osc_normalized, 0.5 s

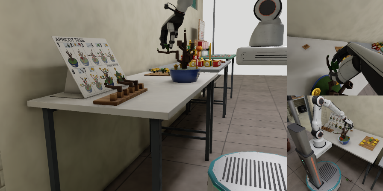R 596 -103 957, 3 6 -100, 74 -67 -2, 43, tips 22 34 176, 33 99 178, 8 98 178, -14 61 80, -31 59 73. Base. Camera 128 1374 945, 39 -90 -19, -92 -39 -2

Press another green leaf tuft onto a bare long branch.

[0.006, 0.001, 0.075, 0.000, 0.000, 0.000, 0.88, -0.002, 0.014, 0.000, 0.000, -0.025, -0.006, 0.000, -0.009, 0.006, 0.000, 0.000, 0.000, 0.000, 0.000, 0.000, 0.000, 0.000, 0.000]
